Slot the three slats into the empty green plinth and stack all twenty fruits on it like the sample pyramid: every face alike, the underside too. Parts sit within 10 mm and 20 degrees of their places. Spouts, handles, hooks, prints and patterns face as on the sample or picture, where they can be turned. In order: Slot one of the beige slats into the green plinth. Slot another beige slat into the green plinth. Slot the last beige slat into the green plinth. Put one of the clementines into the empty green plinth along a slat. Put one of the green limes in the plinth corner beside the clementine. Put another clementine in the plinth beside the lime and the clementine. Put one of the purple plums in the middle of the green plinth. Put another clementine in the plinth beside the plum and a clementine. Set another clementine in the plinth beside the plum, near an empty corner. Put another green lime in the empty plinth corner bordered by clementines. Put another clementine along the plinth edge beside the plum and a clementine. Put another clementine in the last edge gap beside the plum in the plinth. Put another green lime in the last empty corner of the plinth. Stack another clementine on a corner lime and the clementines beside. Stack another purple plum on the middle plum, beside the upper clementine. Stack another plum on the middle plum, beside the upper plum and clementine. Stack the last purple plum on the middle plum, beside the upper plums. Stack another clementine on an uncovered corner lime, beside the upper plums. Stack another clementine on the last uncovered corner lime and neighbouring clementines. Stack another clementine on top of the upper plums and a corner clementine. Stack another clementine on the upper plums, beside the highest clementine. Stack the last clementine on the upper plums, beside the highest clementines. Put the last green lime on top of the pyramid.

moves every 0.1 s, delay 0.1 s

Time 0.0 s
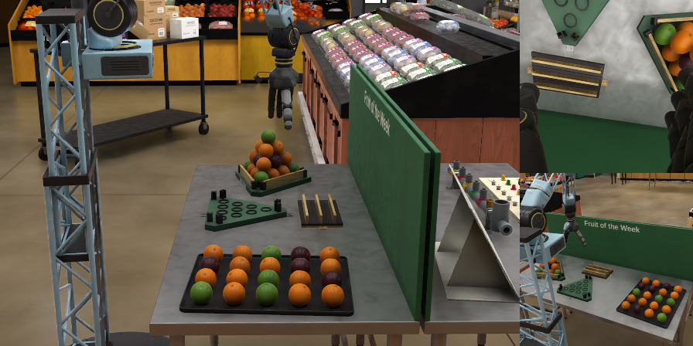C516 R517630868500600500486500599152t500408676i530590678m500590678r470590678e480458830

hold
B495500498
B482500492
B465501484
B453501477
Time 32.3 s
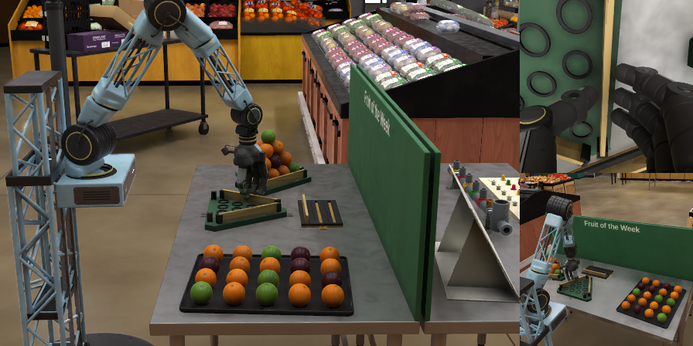C516 R488691857503600505550495587022t500475676i530521678m500520678r470521678e426533811

R517480494500506500500t500499500m500503500r500503500
R525486491500511501500
R529492490499516501500
R527496490499518501500
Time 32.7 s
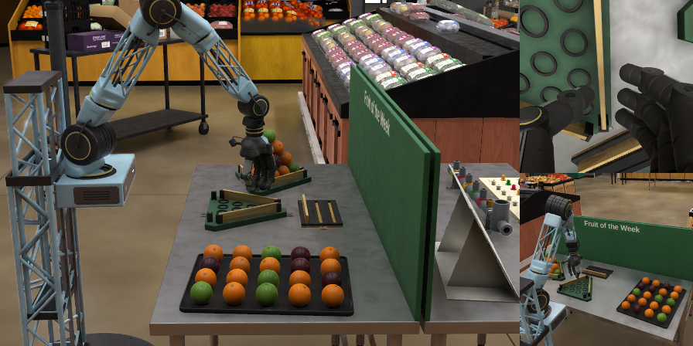C516 R495685854502600504559495581026t500474676i530523679m500523678r470523678e424532810

R525498491499519500500
R525499490499520500500
R526500491499520500500
R526500491499519501500
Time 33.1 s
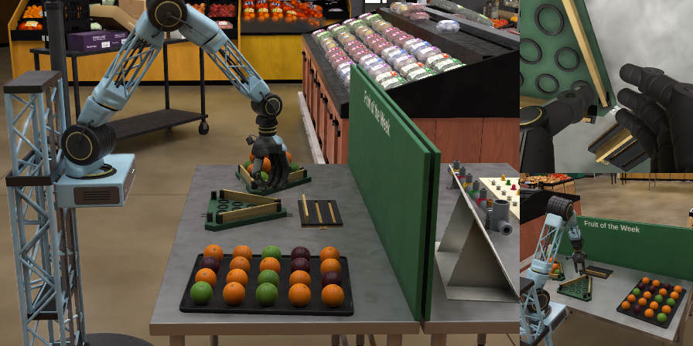C516 R507684849502600502580497559026t500474676i530523679m500523678r470523678e429535812

R526500490499519501500
R526500490500520500500
R526500491500520500500
R526500490500519501500
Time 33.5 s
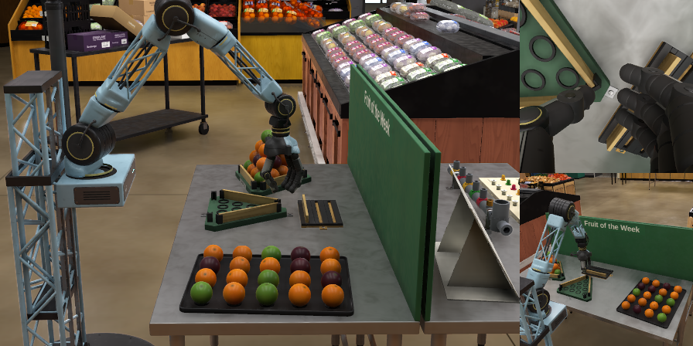C516 R517684845501600501594498535026t500474676i530523679m500523678r470523678e435538814

R526501490499519501500e515511501
R526501490499519501500e515512501
R527504490499518500500
R527506490500515500500
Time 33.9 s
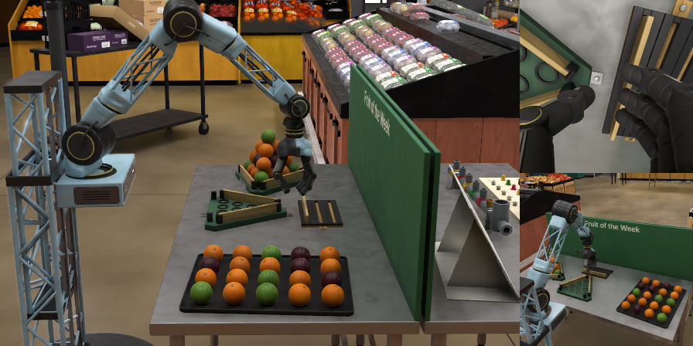C516 R527685841500600500599500512026t500474676i530523679m500523678r470523678e440542814

R521511492500510500500
R515514494
R508513497
R503509499
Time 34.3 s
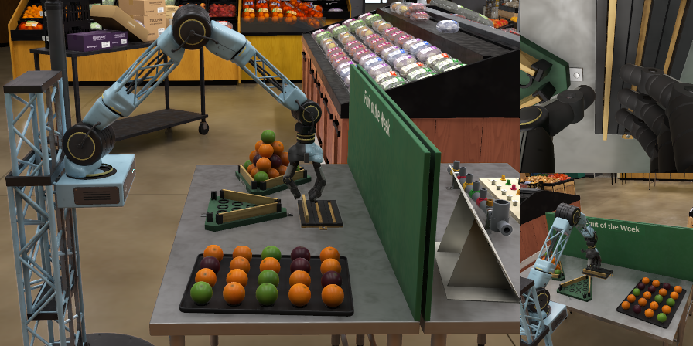C516 R535690838499600500600501500026t500474676i530523679m500523678r470523678e447549814

hold
R499501500
hold
hold
R500508500t500504500i500495500m500496500r500496500
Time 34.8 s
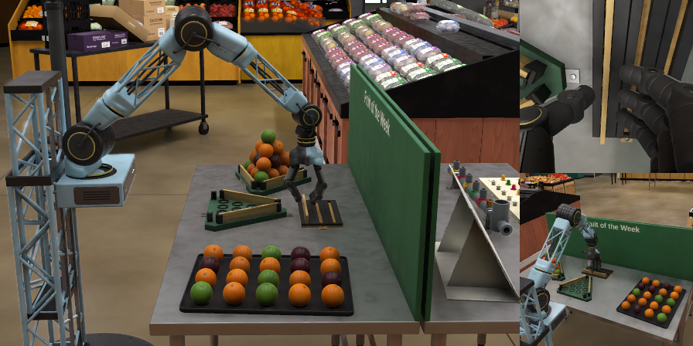C516 R535691838500600500600500501026t500474676i530523679m500523678r470523678e448549814

R500516500t500505500i500494500m500494500r500495500
R500519500t500505500i500494500r500495500
R500514500t500505500i500494500m500494500r500495500
R499508500t500505500i500494500m500494500r500495500
